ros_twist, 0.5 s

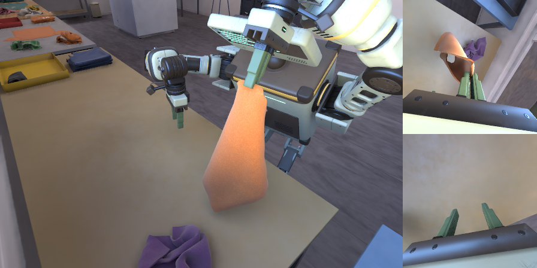R 469 -200 134, 1 0 -100, -45 -89 -1, 54. L 557 130 423, 43 -2 -90, 90 -3 43, 6. Base. Camera 952 337 626, -60 -52 -61, -66 75 0

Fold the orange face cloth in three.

right_twist: {linear: {x: 0.000, y: 0.000, z: 0.000}, angular: {x: 0.00, y: 0.00, z: 0.00}}
right_gripper: {position: 0.054}
left_twist: {linear: {x: 0.011, y: -0.013, z: 0.038}, angular: {x: 0.00, y: -0.05, z: 0.05}}
left_gripper: {position: 0.005}
cmd_vel: {linear: {x: 0.000, y: 0.000}, angular: {z: 0.000}}
